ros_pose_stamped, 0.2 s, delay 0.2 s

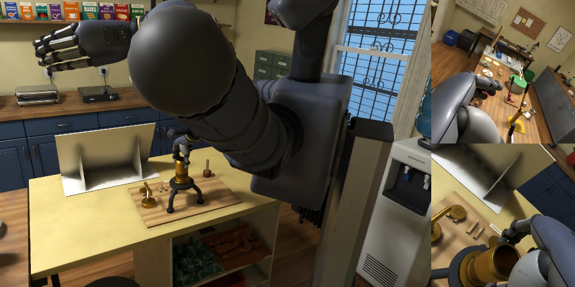R 511 -205 196, 0 0 -100, 87 -49 0, 56, tips 14 11 124, 23 81 125, 7 82 126, -10 40 60, -22 40 55. L 434 309 681, 92 -14 -37, -19 -98 -9, 96, tips 15 12 123, 21 -106 124, 4 -106 125, -13 -107 122, -28 -104 102. Base. Camera -84 744 760, 39 -83 -39, -89 -44 4
right_pose: {position: {x: 0.5108, y: -0.2053, z: 0.1959}, orientation: {x: 0.863, y: 0.505, z: -0.002, w: 0.001}}
right_gripper: {position: 0.0557}
right_thumb: {thumb_x: 0.0139, thumb_y: 0.0111, thumb_z: 0.1243}
right_index: {index_x: 0.0233, index_y: 0.0814, index_z: 0.1255}
right_middle: {middle_x: 0.0068, middle_y: 0.0821, middle_z: 0.1257}
right_ring: {ring_x: -0.0098, ring_y: 0.0405, ring_z: 0.0596}
right_little: {little_x: -0.0218, little_y: 0.0404, little_z: 0.0545}
left_pose: {position: {x: 0.4345, y: 0.3086, z: 0.6805}, orientation: {x: 0.822, y: -0.102, z: 0.560, w: 0.016}}
left_gripper: {position: 0.0960}
left_thumb: {thumb_x: 0.0150, thumb_y: 0.0120, thumb_z: 0.1231}
left_index: {index_x: 0.0211, index_y: -0.1056, index_z: 0.1242}
left_middle: {middle_x: 0.0039, middle_y: -0.1062, middle_z: 0.1253}
left_ring: {ring_x: -0.0126, ring_y: -0.1069, ring_z: 0.1215}
left_little: {little_x: -0.0281, little_y: -0.1044, little_z: 0.1022}
base: {forward: 0.0000, left: 0.0000, turn_left: 0.000}

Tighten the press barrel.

right_pose: {position: {x: 0.5105, y: -0.2061, z: 0.1962}, orientation: {x: 0.585, y: 0.811, z: -0.003, w: -0.001}}
right_gripper: {position: 0.0542}
right_thumb: {thumb_x: 0.0143, thumb_y: 0.0116, thumb_z: 0.1243}
right_index: {index_x: 0.0232, index_y: 0.0811, index_z: 0.1255}
right_middle: {middle_x: 0.0068, middle_y: 0.0812, middle_z: 0.1257}
right_ring: {ring_x: -0.0098, ring_y: 0.0408, ring_z: 0.0646}
right_little: {little_x: -0.0214, little_y: 0.0388, little_z: 0.0591}
left_pose: {position: {x: 0.4345, y: 0.3081, z: 0.6807}, orientation: {x: 0.822, y: -0.102, z: 0.560, w: 0.016}}
base: {forward: 0.0003, left: 0.0000, turn_left: 0.000}
